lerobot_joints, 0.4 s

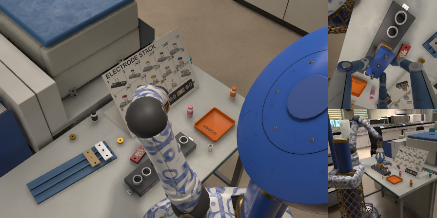R joints 15 19 -69 132 25 45 -52, 127 -307 988, -2 1 -100, 65 -76 -2, 43, tips 0 -33 147, 23 15 145, -23 15 146. Torso joints 575. Base. Camera 173 466 2111, -5 -64 -77, -100 8 0
{"j1.pos": 14.9, "j2.pos": 19.3, "j3.pos": -69.4, "j4.pos": 132.0, "j5.pos": 24.8, "j6.pos": 44.7, "j7.pos": -52.1, "grip.pos": 30, "thumb_x.pos": 0.0, "thumb_y.pos": -33.1, "thumb_z.pos": 147.0, "index_x.pos": 22.9, "index_y.pos": 14.9, "index_z.pos": 145.5, "middle_x.pos": -23.0, "middle_y.pos": 14.8, "middle_z.pos": 145.8, "t1.pos": 575.1, "forward.pos": 0.0, "left.pos": 0.0, "turn_left.pos": 0.0}

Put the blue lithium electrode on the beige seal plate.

{"j1.pos": 17.4, "j2.pos": 20.4, "j3.pos": -67.1, "j4.pos": 132.7, "j5.pos": 26.8, "j6.pos": 43.1, "j7.pos": -54.1, "grip.pos": 36, "thumb_x.pos": 0.0, "thumb_y.pos": -35.5, "thumb_z.pos": 146.4, "index_x.pos": 29.6, "index_y.pos": 17.2, "index_z.pos": 146.0, "middle_x.pos": -30.0, "middle_y.pos": 17.2, "middle_z.pos": 146.0, "t1.pos": 575.1, "forward.pos": 0.0, "left.pos": -0.1, "turn_left.pos": 0.0}
